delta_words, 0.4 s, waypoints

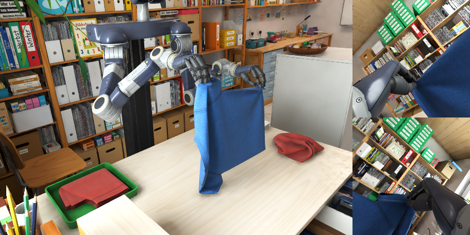R 92 241 917, 49 67 -56, 44 -74 -50, 0, tips 15 39 126, 22 52 126, 4 50 127, -13 47 121, -28 49 109. L 347 340 1138, 49 67 -56, -44 74 50, 0, tips 16 -39 125, 22 -53 126, 5 -51 126, -12 -47 122, -28 -49 109. Base. Camera 717, -2 38 92, 100 5 0

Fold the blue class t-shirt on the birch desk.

R left 23 down 28 away 26 tipaway 2 tipleft 2t504537481i497480491m501488493r500500500l500500500 L left 24 down 29 away 26 tipaway 2 tipleft 1t504465482i497521490m500510494r500500500l500499500 B500500500
